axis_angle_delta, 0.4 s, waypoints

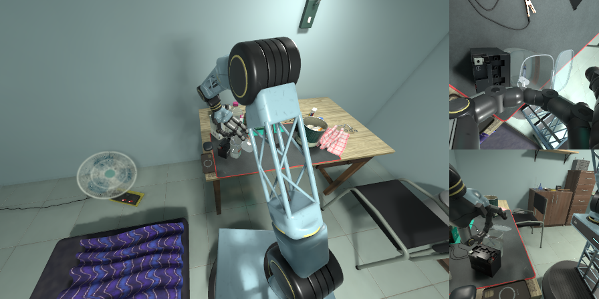R 663 193 899, -19 -43 -88, -37 -80 47, 0, tips 0 -12 158, 30 95 176, 0 7 160, -30 94 176. Base. Head 2 48. Camera 19 206 1496, 67 2 -74, 3 -100 0

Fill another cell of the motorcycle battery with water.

position: 0.3 0.7 1.0; thumb: 0.0 0.5 -0.3; middle: 0.0 -0.8 -0.4; ring: 0.0 0.0 0.0
base: 0.0 0.0 0.0
head: 0.1 0.0
